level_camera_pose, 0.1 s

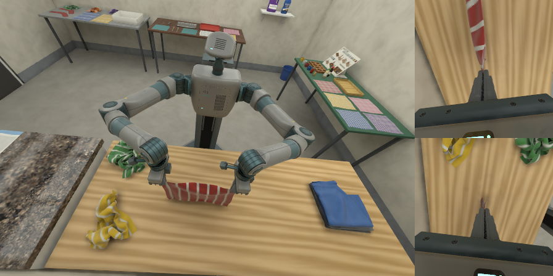R -131 696 287, 0 100 0, 6 0 100, 3. L 198 697 265, 1 100 0, 6 0 100, 2. Base. Camera 1752, 8 77 63, 99 -11 0
R467674322500600500506500600003 L550674316501600500506500600002 B500500500

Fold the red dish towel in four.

R466674314499600496506504600000 L550674309500600496507504600001
